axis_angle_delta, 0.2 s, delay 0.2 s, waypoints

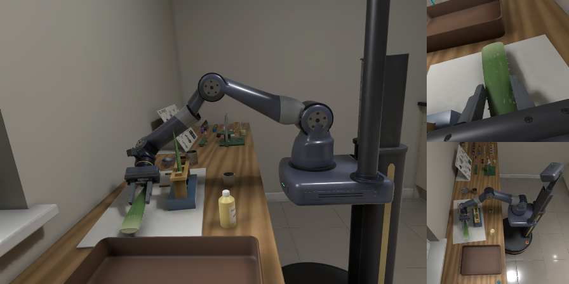R 647 197 879, -10 82 -56, 99 13 2, 41. Base. Camera 311 913 1233, 11 -97 -24, -99 -10 -8

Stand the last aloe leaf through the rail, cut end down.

position: 1.2 -3.2 5.6; rotation: -0.48 -0.60 0.64 13.8; gripper: 4.0
base: 0.0 0.0 -0.1
